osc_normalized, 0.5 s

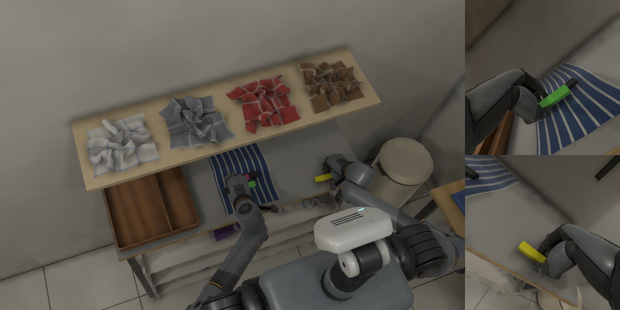R 487 -326 17, 0 1 -100, 100 -3 0, 19, tips 17 29 123, 25 64 125, 6 64 124, -14 62 121. L 535 9 50, 34 -2 -94, -94 8 -34, 19, tips 17 -29 123, 25 -65 124, 6 -65 124, -14 -64 121. Base. Camera -73 291 1501, 44 -19 -88, -34 -94 3

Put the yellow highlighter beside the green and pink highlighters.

[0.000, 0.000, 0.000, 0.000, 0.000, 0.000, 0.91, 0.000, 0.000, 0.000, 0.000, 0.000, 0.000, 0.000, 0.000, 0.000, 0.000, 0.000, 0.000, 0.067, -0.216, -0.098, -0.001, 0.007, 0.166, 0.92, 0.000, 0.000, 0.000, 0.000, 0.000, 0.000, 0.000, 0.000, 0.000, 0.000, 0.000, 0.000, 0.000, 0.000, 0.000]
